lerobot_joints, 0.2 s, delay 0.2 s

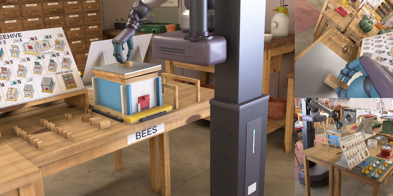R joints 55 67 63 104 -28 44 -79, 467 37 223, -1 0 -100, 0 100 0, 14, tips 15 31 124, 24 60 125, 6 60 125, -10 43 56, -22 42 51. Torso joints 813. Base. Camera -789 968 501, 74 -62 -28, -65 -76 -5
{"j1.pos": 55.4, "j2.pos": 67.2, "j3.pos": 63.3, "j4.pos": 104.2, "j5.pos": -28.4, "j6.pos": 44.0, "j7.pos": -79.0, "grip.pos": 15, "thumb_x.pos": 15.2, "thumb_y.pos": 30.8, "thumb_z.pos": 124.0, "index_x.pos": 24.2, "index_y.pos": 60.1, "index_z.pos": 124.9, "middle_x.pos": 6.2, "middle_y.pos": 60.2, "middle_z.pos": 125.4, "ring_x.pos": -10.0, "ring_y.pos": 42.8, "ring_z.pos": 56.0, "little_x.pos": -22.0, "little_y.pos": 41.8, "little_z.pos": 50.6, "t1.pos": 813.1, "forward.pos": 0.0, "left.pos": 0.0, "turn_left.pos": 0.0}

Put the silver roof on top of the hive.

{"j1.pos": 55.3, "j2.pos": 67.4, "j3.pos": 63.2, "j4.pos": 104.0, "j5.pos": -28.5, "j6.pos": 44.2, "j7.pos": -79.3, "grip.pos": 0, "thumb_x.pos": 18.1, "thumb_y.pos": 55.7, "thumb_z.pos": 114.2, "index_x.pos": 21.9, "index_y.pos": 47.9, "index_z.pos": 120.3, "middle_x.pos": 5.1, "middle_y.pos": 46.9, "middle_z.pos": 119.5, "ring_x.pos": -10.1, "ring_y.pos": 43.0, "ring_z.pos": 56.0, "little_x.pos": -21.7, "little_y.pos": 41.9, "little_z.pos": 50.5, "t1.pos": 813.2, "forward.pos": 0.0, "left.pos": 0.1, "turn_left.pos": 0.0}
